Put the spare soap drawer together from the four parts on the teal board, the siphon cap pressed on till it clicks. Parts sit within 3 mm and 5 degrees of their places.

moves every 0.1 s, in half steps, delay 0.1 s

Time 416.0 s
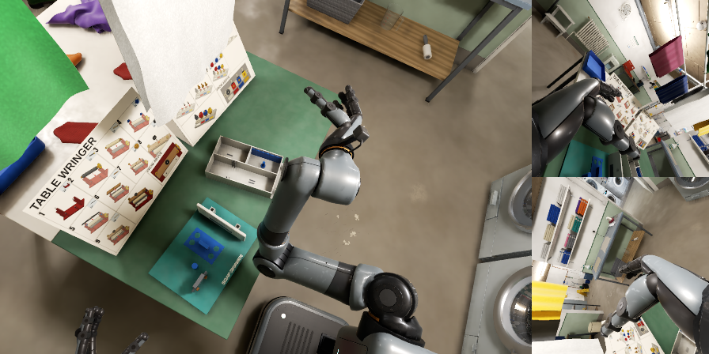C566 R547625354459499591583542537096t517487622i529606624m506607625r482607621e527700278 L444674239537496593592489462096t517513622i529394624m506393625r482393621e503721134

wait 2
Rr501490501
Rr504458495
Rr505437468
Rr504449449
Rr501477454
hold
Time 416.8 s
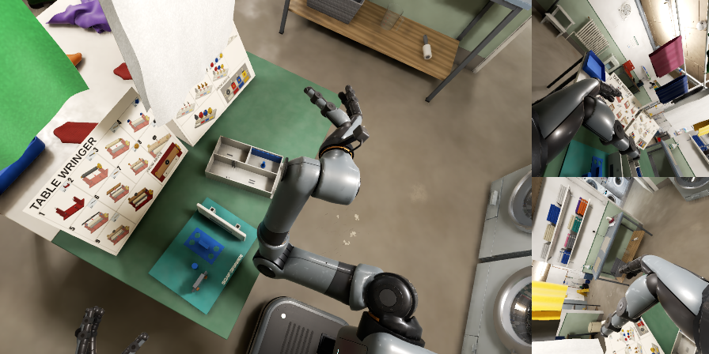C566 R547625354459499591583542537096t517487622i529606624m506607625r487543591e527700278 L444674239537496593592489462096t517513622i529394624m506393625r482393621e503721134

hold
Rr500500498
R500496500 L500496500
R500484500e500484500 L500484500e500484500
R500468500e502468499 L500468500e502468499
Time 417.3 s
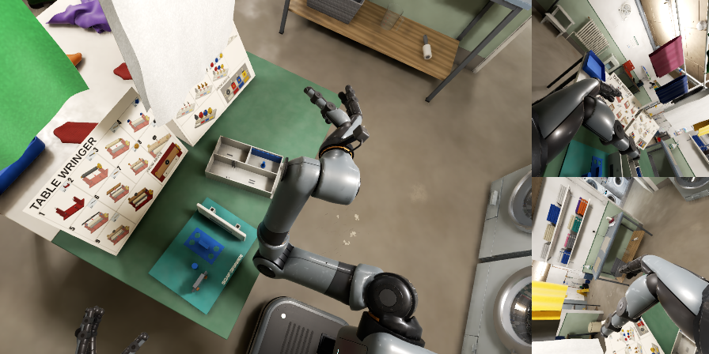C566 R547625354459499591583542537096t517487622i529606624m506607625r487540567e527700278 L444674239537496593592489462096t517513622i529394624m506393625r482393621e502721134

R502456499e500456500 L502454499e500456500
R502448499e497448503 L502448499e496454500
R502448499e495448504 L500448500e496454500
R500454500e498456501 L500456500e497456499
R500458500e500458500 L500460500e499458498
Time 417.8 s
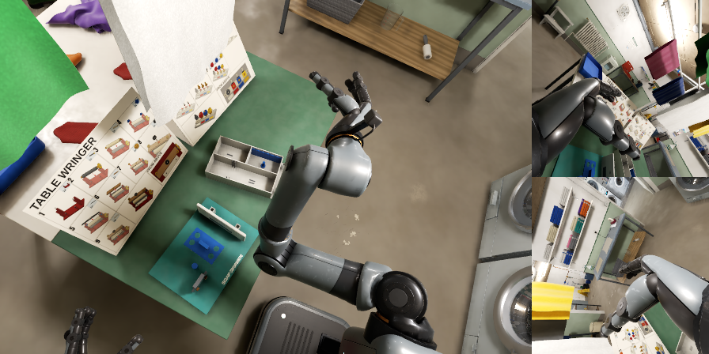C566 R547613354459500591583542537096t517487622i529606624m506607625r487540567e527688279 L444662239537496593592489462096t517513622i529394624m506393625r482393621e502710134

R500460500e502462499 L500460500e502460499
R502458499e500460500 L500458500e501458502
R502460499e502460499 L500460500e502460499
R500462500e501462497 L500462500e502460499
R500470500e504470494 L502470499e506464500
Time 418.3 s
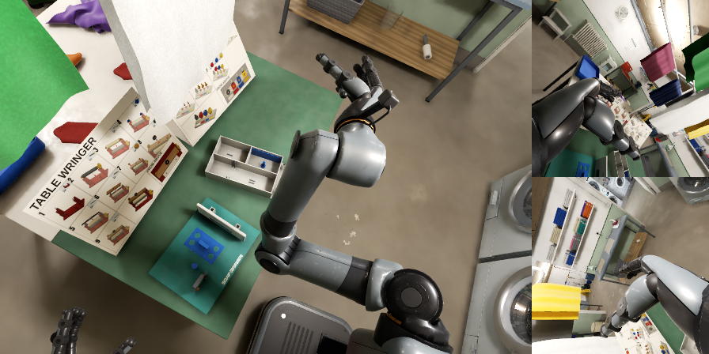C566 R547602354459500591583542537096t517487622i529606624m506607625r487540567e527677279 L444651239537496593592489462096t517513622i529394624m506393625r482393621e502699134

R500482500e505482496 L502482499e507476502
hold
hold
hold
hold
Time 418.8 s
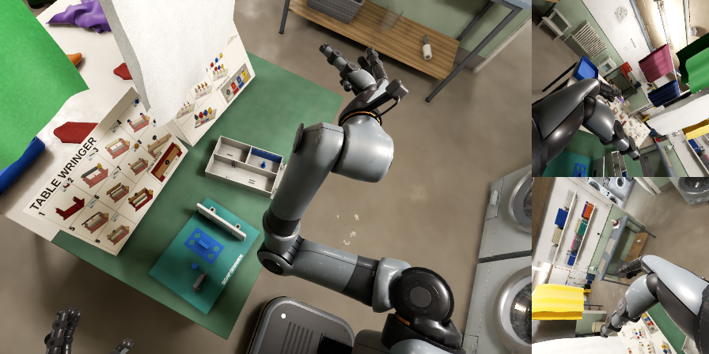C566 R547598354459499591583542537096t517487622i529606624m506607625r487540567e528673278 L444647239537496593592489462096t517513622i529394624m506393625r482393621e503694134

R501500497t500501500
R497506493t500506502i499494501m500494500e506512500
R492514490t500511502i499489501m500488500e513520499
R493510492t500514502i499488501m500488500e508516499
Rt500511500i499488500m500488500
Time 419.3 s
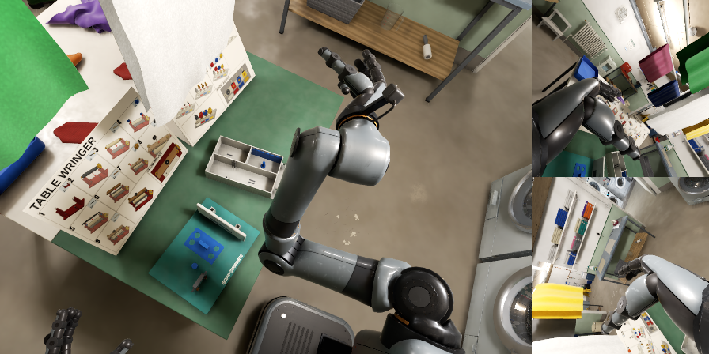C566 R546599353459499591583542537091t517493624i528599625m506601625r487540567e529675278 L444647239537496593592489462096t517513622i529394624m506393625r482393621e503694134

Rt500509499i499488500m500488500
R502500499t500508499i499489500m500488500
Rt500511500i499489500m500488500
R500500500t500512500i499488500m500488500
R494496502503496497500t500511500i499488500m500488500
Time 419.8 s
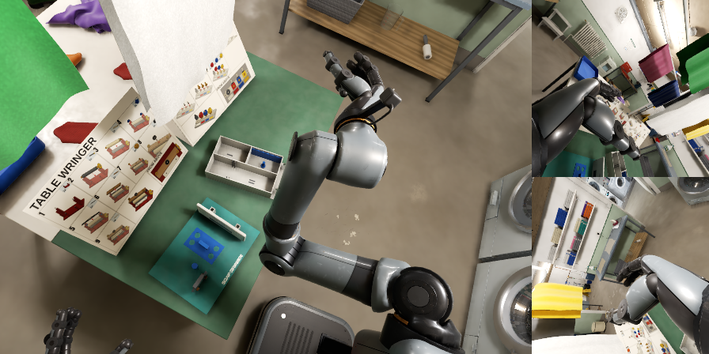C566 R546600352459499591583542537055t517509623i527581625m506582625r487540567e529676278 L444647239537496593592489462096t517513622i529394624m506393625r482393621e503694134

R485494506506490493500t500510500i499494500m500495500e513510510
R475490508510484487500t500507500i500496500m500495500e523520521
R463488510515478479500t500507499i500494499m500495499r500501498e532526526
R450488509520472473500t500499500i500499500m500498500r500500499e539532528
R435490504522466468500t500503499i500498499m500498499e549536532
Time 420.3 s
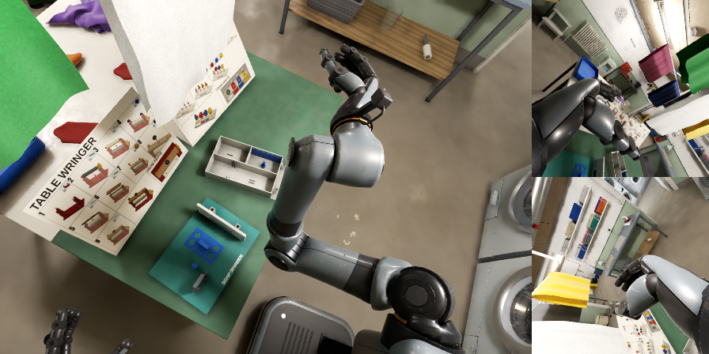C566 R540598353449497586582531549029t517524623i525568625m506569625r487540567e534679281 L444647239537496593592489462096t517513622i529394624m506393625r482393621e503694134

R419496495526458462500t500500501i500502500m500501500r500500501e563538536
R402506486528452455500t500501500e572540536
R387522473527446449500e581540537
R376544458526442445500e589536536 L500500500
R371572443524438439500e595532534
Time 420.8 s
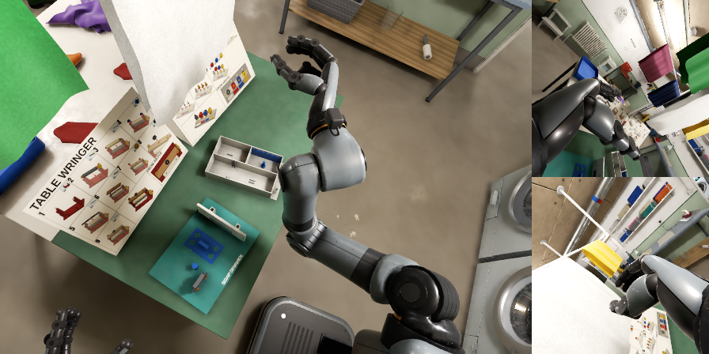C566 R515599350420506560559488580027t517525623i525569624m506569624r487540567e550689291 L444647239537496593592489462096t517513622i529394624m506393625r482393621e503694134

R374600429523434437500e602528531
R385628414519430437500e606520530
R404652402512430437500e606512525
R427668393505430440500e602502520
R453676390499434442500e596496516
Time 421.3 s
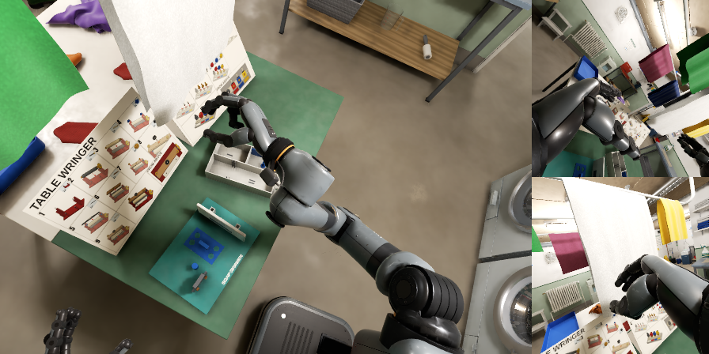C566 R483631328413548512489457589028t517525623i526569624m506569624r487540567e577695299 L444647239537496593592489462096t517513622i529394624m506393625r482393621e503694134

R481676389494438446500e591490514
R504664393490444452500e582486511
R521646400486450458500e570484509
R533624412484458465500e559484507
R536600426485466472500e547484505
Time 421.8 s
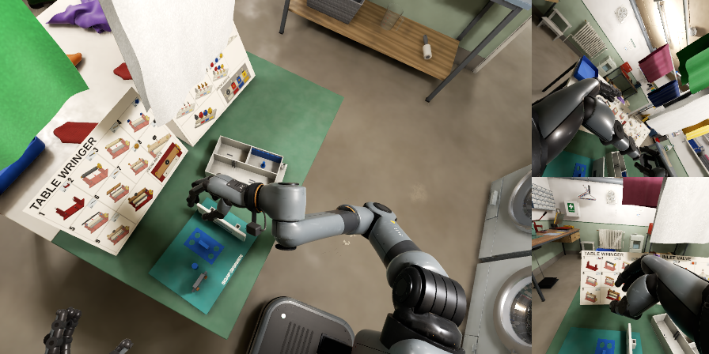C566 R481677298449581470429481568028t517525623i526569624m506569624r487540567e599693302 L444647239537496593592489462096t517513622i529394624m506393625r482393621e503694134

R532572445488474479500e534486504
R522546463492484486500e523490504
R512522480495492493500e510494503
hold
hold
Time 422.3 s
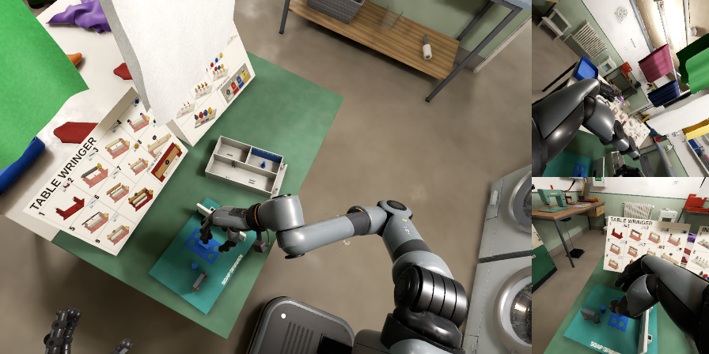C566 R489694285471584454415500553028t517525623i526569624m506569624r487540567e608690303 L444647239537496593592489462096t517513622i529394624m506393625r482393621e503694134

hold
hold
R499510496
R494524490
R488542479
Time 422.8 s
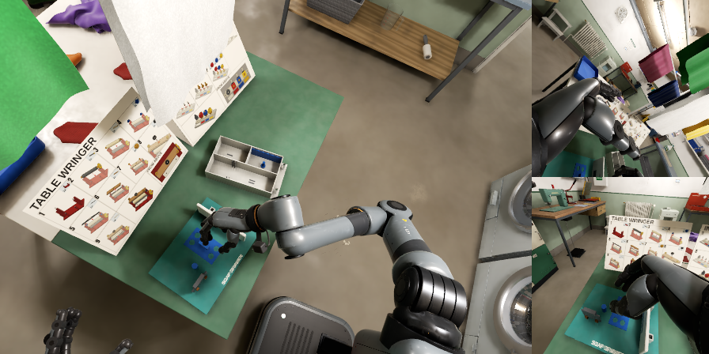C566 R489696284471584454415500553028t517525623i526569624m506569624r487540567e608690303 L444647239537496593592489462096t517513622i529394624m506393625r482393621e503694134

R481556473
R480562471
R482560470
R487546477
R492528486
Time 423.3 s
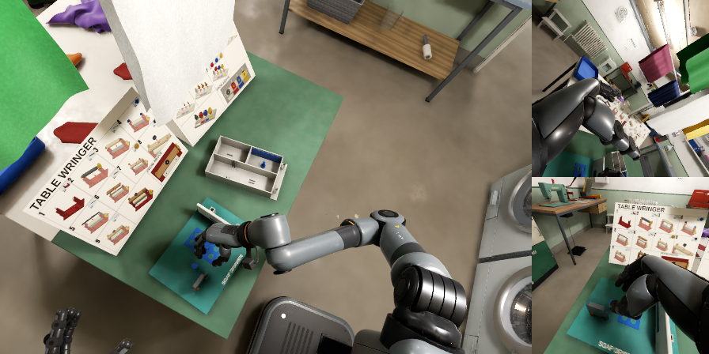C566 R484711277471584454415500553028t517525623i526569624m506569624r487540567e606696298 L444647239537496593592489462096t517513622i529394624m506393625r482393621e503694134

R497514493
R499508498
hold
hold
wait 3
R495510491
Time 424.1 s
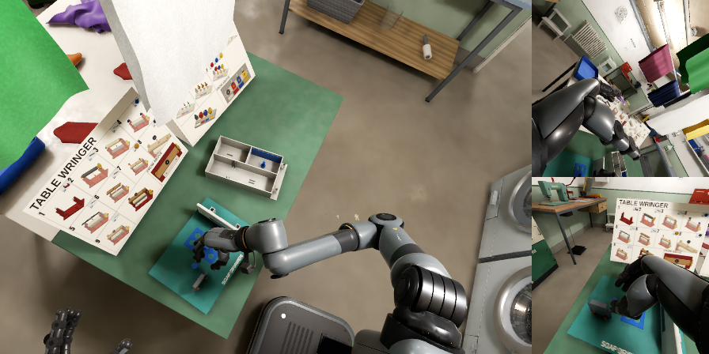C566 R483714276471584454415500553028t517525623i526569624m506569624r487540567e606697296 L444647239537496593592489462096t517513622i529394624m506393625r482393621e503694134

R491524482
R487540473499498498500
R483552468501496497500
R483556466
R483552468t500502500i500498500m500498500
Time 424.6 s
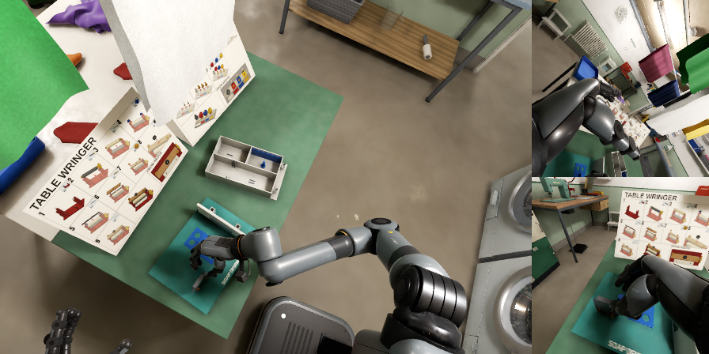C566 R481722270473584454414501552028t517525623i526569624m506569624r487540567e603700292 L444647239537496593592489462096t517513622i529394624m506393625r482393621e503694134

R486542475t500504500i500496500m500496500
R491530482i500496500m500496500
R496516489t500503500i500496500m500496500
R499506496t500503500i500496500m500496500
Rt500503500i500496500m500496500
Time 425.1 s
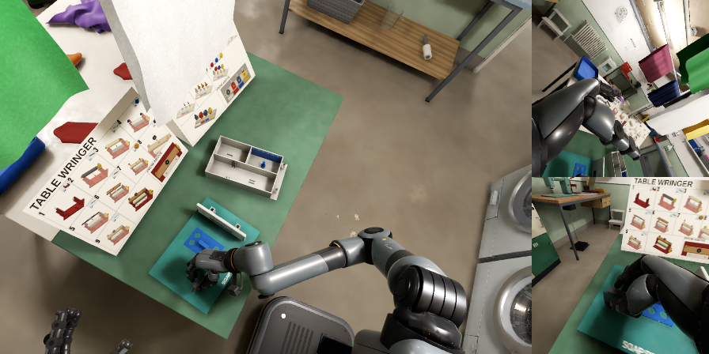C566 R478732264473585454414501551020t517529623i525564624m506565624r487540567e601704287 L444647239537496593592489462096t517513622i529394624m506393625r482393621e503694134

Rt500503500i500495500m500496500
Rt500503500i500495500m500496500
Rt500503500i500495500m500496500
Rt500499500m500496500
Rt499500500i500499500m500501500
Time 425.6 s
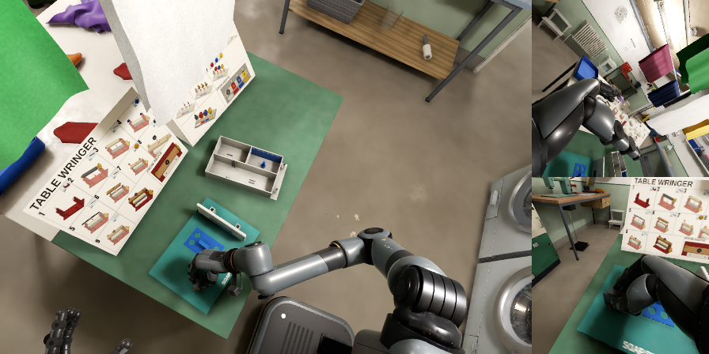C566 R478732264473585454414500551010t517532624i525558625m506559624r487540567e601704287 L444647239537496593592489462096t517513622i529394624m506393625r482393621e503694134

Rt500508498i500496499m500498499r500500499
R500500500500498500500t502517495i499493497m500495497r500500497
Rt503522493i499490496m500491496
Rt502520493r500500497
R500498500i499489496m500490496r500500497
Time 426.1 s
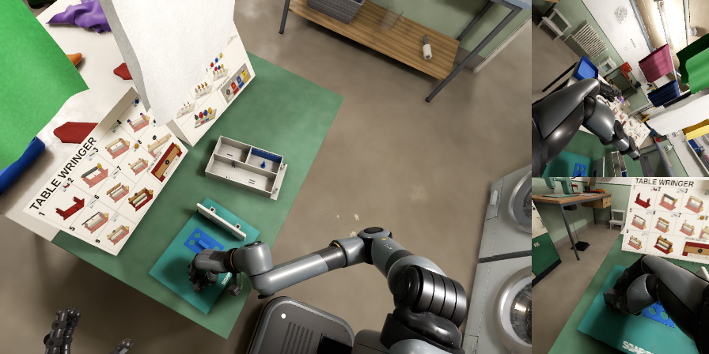C566 R478732264473585454414500551007t517534623i524557625m506558624r487540565e601704287 L444647239537496593592489462096t517513622i529394624m506393625r482393621e503694134

R500486500r500500497
R501470502t503519493r500500497
R502446506
R503428514498500501500r500500497
R507422534498498501500e497474542
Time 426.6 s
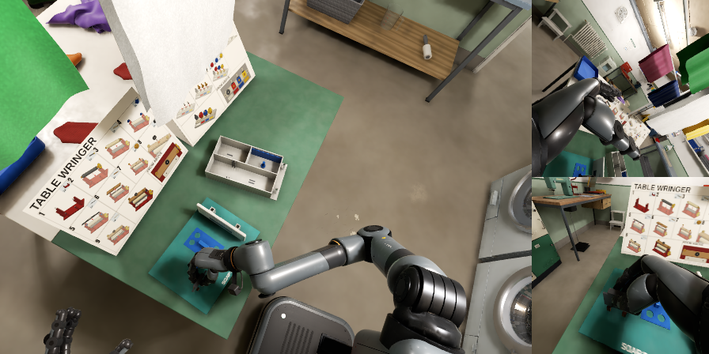C566 R478725265473585454414500551007t517534623i524557625m506557624r487540560e600703289 L444647239537496593592489462096t517513622i529394624m506393625r482393621e503694134

R512426558498494501500
R517442577498492501500r500501499
R520460591496492500500
R520474597496492500500
R520484602496492501500r500501499
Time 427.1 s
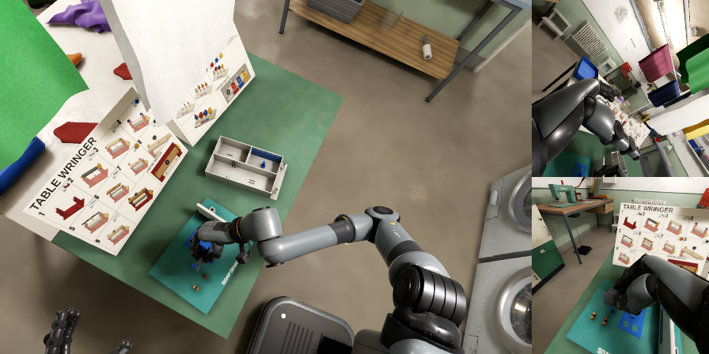C566 R481709281475583451412501547007t517534623i524557625m506557624r487541558e603694301 L444647239537496593592489462096t517513622i529394624m506393625r482393621e503694134

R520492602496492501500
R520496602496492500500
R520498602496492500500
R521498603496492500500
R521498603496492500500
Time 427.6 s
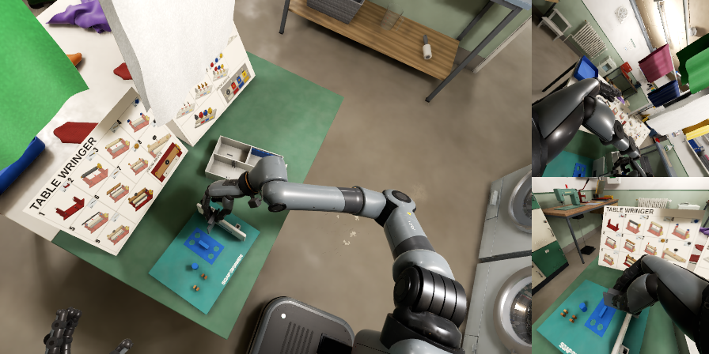C566 R486706309478581445408502540007t517534623i524557625m506557624r487542557e607684309 L444647239537496593592489462096t517513622i529394624m506393625r482393621e503694134

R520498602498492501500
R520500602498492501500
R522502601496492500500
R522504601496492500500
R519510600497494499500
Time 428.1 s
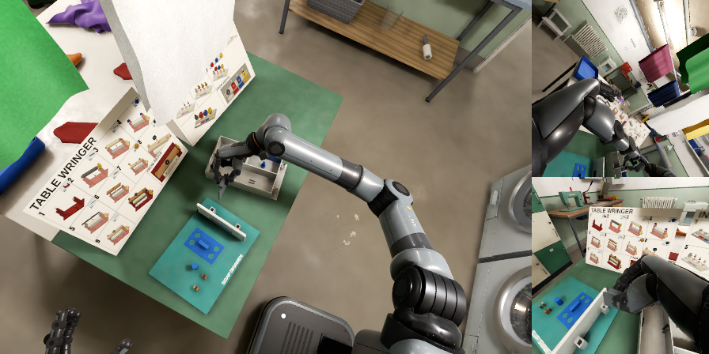C566 R492706336482579441406503533007t517534623i524557625m506557624r487542557e601679313 L444647239537496593592489463096t517513622i529394624m506393625r482393621e503694134

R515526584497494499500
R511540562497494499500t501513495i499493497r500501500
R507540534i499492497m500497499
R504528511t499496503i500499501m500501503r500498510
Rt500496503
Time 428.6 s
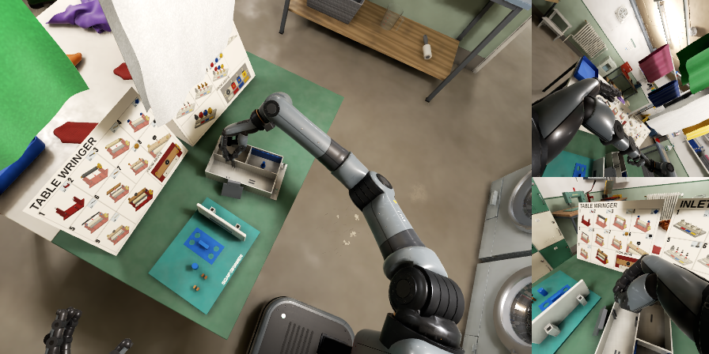C566 R495712356486577437404504527000t517543621i524553623m506550621r486543557e588675316 L444647239537497593592489463096t517513622i529394624m506393625r482393621e503694134

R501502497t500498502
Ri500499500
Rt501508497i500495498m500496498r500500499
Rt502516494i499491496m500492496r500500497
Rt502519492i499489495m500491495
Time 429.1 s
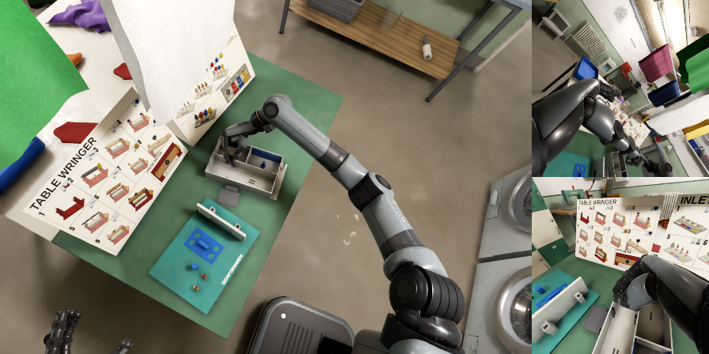C566 R496714356486577438404504528000t517541623i524553625m506551624r487540566e588676316 L444647239537496593592489462096t517513622i529394624m506393625r482393621e503694134

R500500496500504500500t502513494i499494497m500496497r500500499
R502500489502512499500t501498499i500505500m500508500r500500501
R505500479502524499500t500485501i501511500m500518502r500500503
R507500469502534499500t500481502i501513501m500518502
R508500458504544500500i501513501
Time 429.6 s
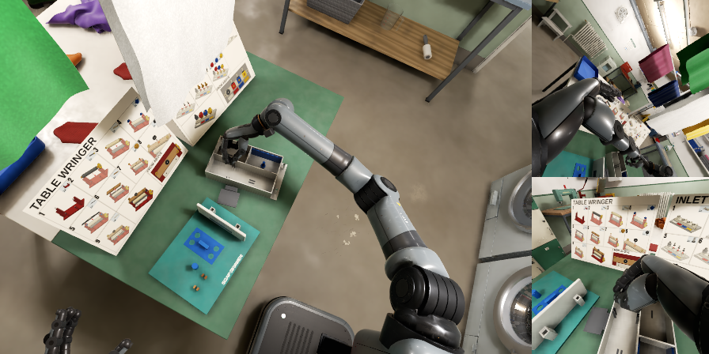C566 R496714353481578440407505536000t517540622i524556624m506557623r487540565e595678315 L443647239537496593592489462096t517513622i529394624m506393625r482393621e503694134

R506500450506550500500
R506500444504552499500t500498500i500503500m500501500
R505500442502554499500
R503502441504554499500
R502500444504554499500
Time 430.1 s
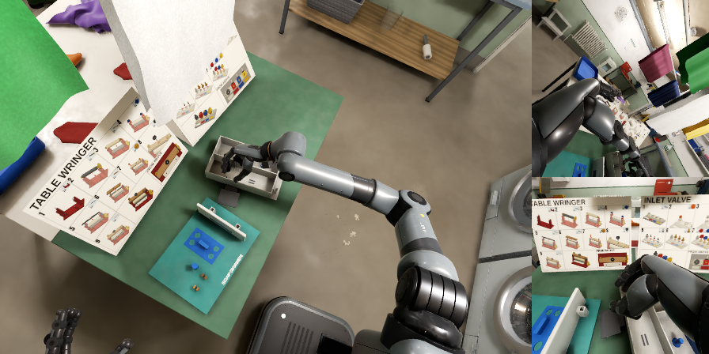C566 R497715341458581458432504574027t517525623i525569625m506568625r487540567e617683306 L444647239538496593592489462096t517513622i529394624m506393625r482393621e503694134

R502502445503554497500
R502504445502556495500
R502504445502556495500
R501504446500556496500
R500504444500554496500
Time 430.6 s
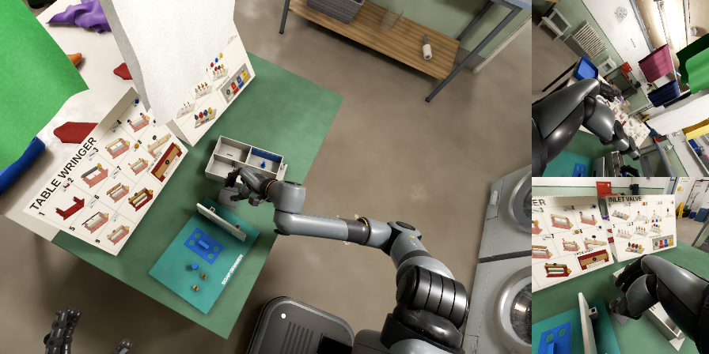C566 R498715327446583486477502597027t517525623i525569625m506568625r487540567e615699288 L444647239537496593592489462096t517513622i529394624m506393625r482393621e503694134

R500506444500554494500
R498506445499554492500e429532461
R498506445499554492500e422526464
R497506448499552492500e424522463
R497506454499546492500e427518455
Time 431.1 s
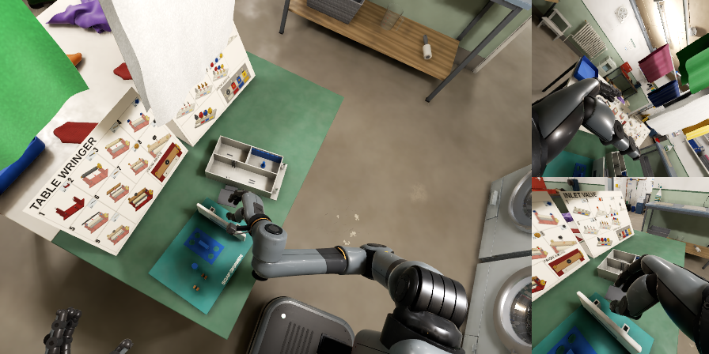C566 R498715313448585513527501596027t517525623i525569625m506568625r487540567e600709276 L444647239537496593592489462096t517513622i529394624m506393625r482393621e503694134

R499504464498534494500e443512458
R499504475498522494500
R499504487499512496500
R500502494
R499500498499502498500
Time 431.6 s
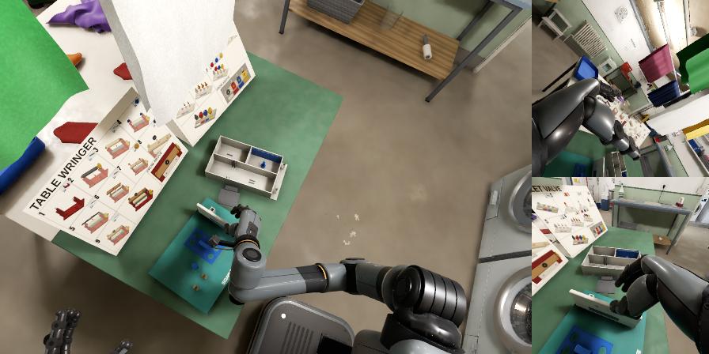C566 R498716306457586527552500585027t517525623i525569625m506568625r487540567e587712267 L444647239537496593592489462096t517513622i529394624m506393625r482393621e503694134

hold
R500500500
hold
hold
R496508501
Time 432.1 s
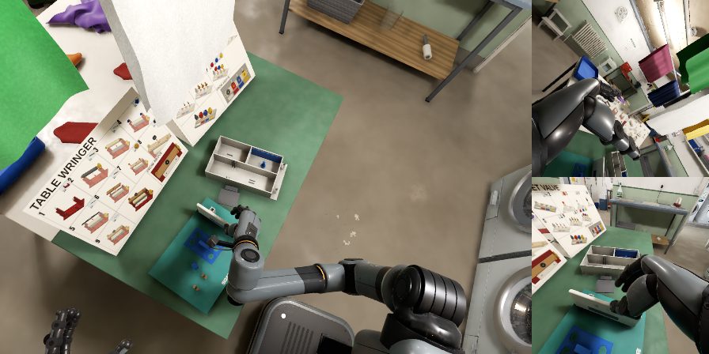C566 R498716305458587527553500585027t517525623i525569625m506568625r487540567e586712267 L444647239537496593592489462096t517513622i529394624m506393625r482393621e503694134

R491518504
R481530505499498503500
R477538507
R478542509
R478538511t500503500i500496500m500497500
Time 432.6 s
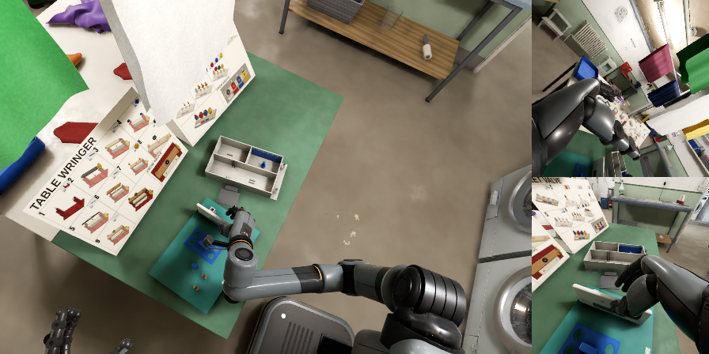C566 R494723307457587526552500585027t517525623i525569625m506568625r487540567e586712267 L444647239537496593592489462096t517513622i529394624m506393625r482393621e503694134

R484530508t500505500i499494500m500495500
R490522506t500505500i499494500m500495500
R495512504t500504500i499494500m500495500
Rt500504500i499494500m500495500
Rt500504500i499494500m500495500
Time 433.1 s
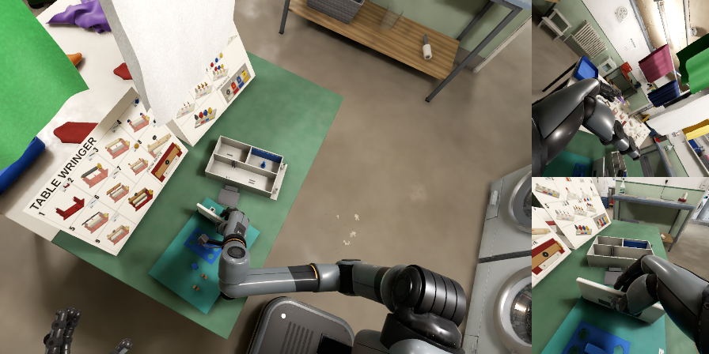C566 R491729308457586526552501585015t517530623i525561625m506562625r487540567e584712267 L444647239537496593592489462096t517513622i529394624m506393625r482393621e503694134

Rt500504500i499493500m500494500
Rt500504500i499493499m500494500
Rt500499500i500498499m500494500
Rt501507498i500495498m500498498
Rt502519494i499491497m500494496r500500498
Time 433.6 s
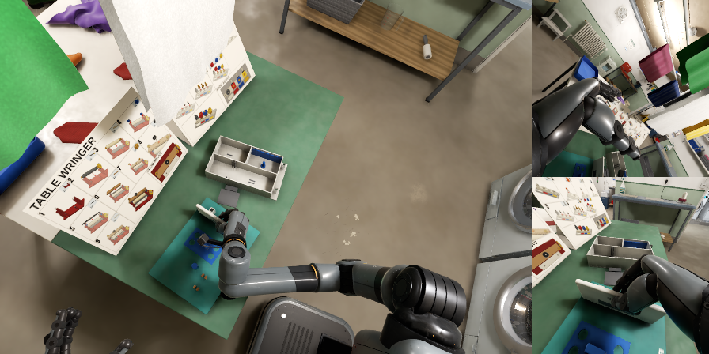C566 R491729308457586526552501585008t517531624i524555625m506555626r487540567e584712267 L444647239537496593592489462096t517513622i529394624m506393625r482393621e503694134

Rt503529489i499486495m500490494r500500497
Rt503529487i499484493m500488493
R500498500t504529488i499483493m500487493r500500497
R500484500t504528488r500500497
R503466501500498500500r500500497
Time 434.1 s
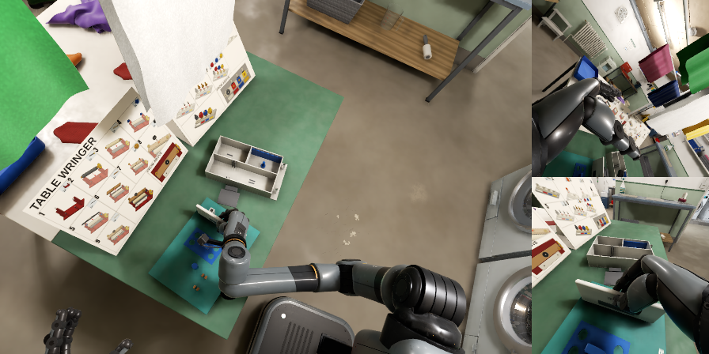C566 R491729308457586526552500585004t516535623i524555625m506555624r487540563e584712267 L444647239537496593592489462096t517513622i529394624m506393625r482393621e503694134

R512446508500488500500r500500497e510496520
R525434520500478500500e530494533
R542442535500464500500r500501497
R555458547498450501500
R561476552498444501500
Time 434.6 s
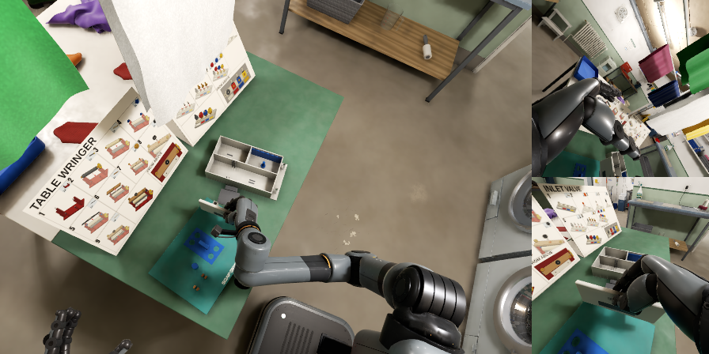C566 R497715314453587516533501594004t516535623i524555625m506555624r487541558e591711272 L443647239537496593592489462096t517513622i529394624m506393625r482393621e503694134

R561486552500442500500r500501499e624464531
R560492550500442500500e620454528
R560492550500442500500e613446525
R561494552500442500500
R559494552498442501500
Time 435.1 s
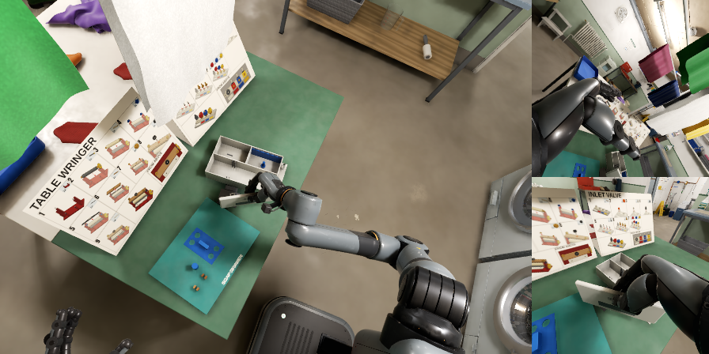C566 R513713326452587488480502598004t516535623i524555625m506555624r487542557e621701281 L444647239537496593592489462096t517513622i529394624m506393625r482393621e503694134

R559494552498442501500
R559494552498442501500
R560494554500442500500
R558494555499442498500
R558494555497442499500e496456545
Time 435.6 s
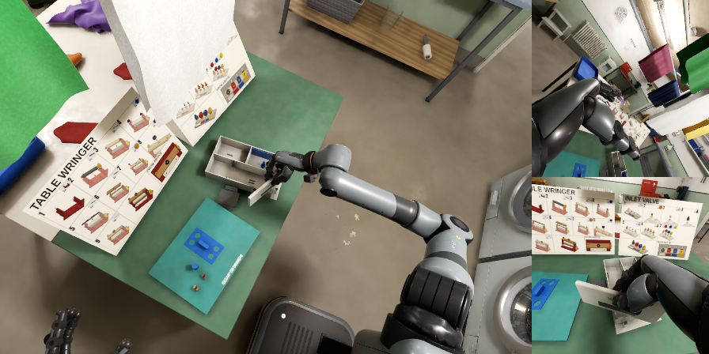C566 R529711339466587464432503573004t516535623i524555625m506556624r487542557e639680290 L444647239537496593592489462096t517513622i529394624m506393625r482393621e503694134

R554496552497444499500e477478541
R550498545497448499500
R543500539499456498500
R530504527500470500500
R516510513500482500500
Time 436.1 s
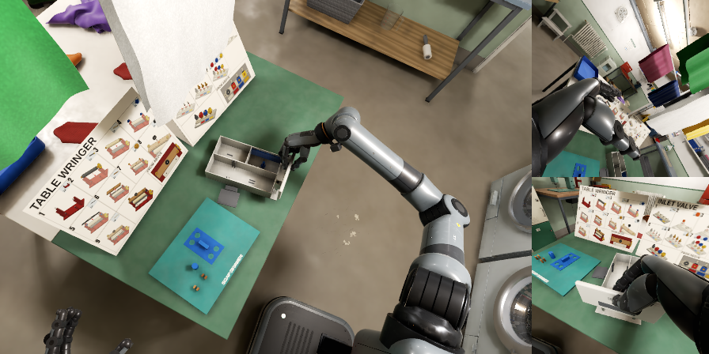C566 R542711351486586452406504535004t516535623i524555625m506556624r487542557e634673301 L444647239537496593592489462096t517513622i529394624m506393625r482393621e503694134

R508508505
R505504502499498498500
hold
R500500500
hold
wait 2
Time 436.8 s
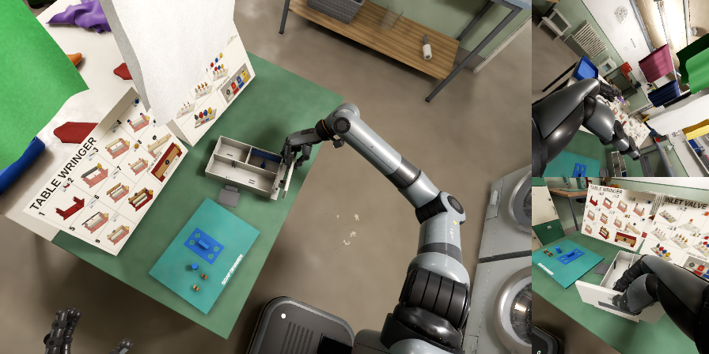C566 R544712352489586451405505529004t516535623i524555625m506556624r487542557e632673303 L444647239537496593592489462096t517513622i529394624m506393625r482393621e503694134

R500502500
R497506499501500502500
R496508500500500504500
R496510500500502504500
R496510500t505528488i499482492r500501499
R497510497501502502500
